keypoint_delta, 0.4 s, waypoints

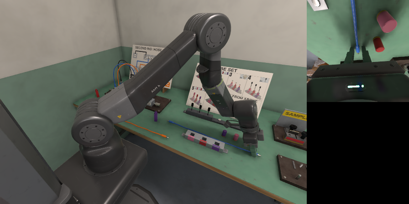R 448 545 410, 35 91 -22, 53 0 85, 22. Base. Camera 562, -1 54 84, 100 2 0

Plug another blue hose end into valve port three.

R500502499513501519489501482 B500500500
